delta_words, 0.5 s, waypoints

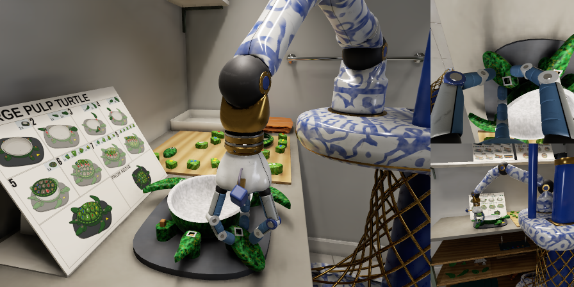R 45 289 426, 1 100 0, -77 1 63, 30, tips 0 -21 143, 23 10 144, -20 12 144. Base. Camera 1149, 0 29 96, 100 1 0

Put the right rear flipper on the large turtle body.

R down 3 close 20t500504499i487494495m511493496 B500500500
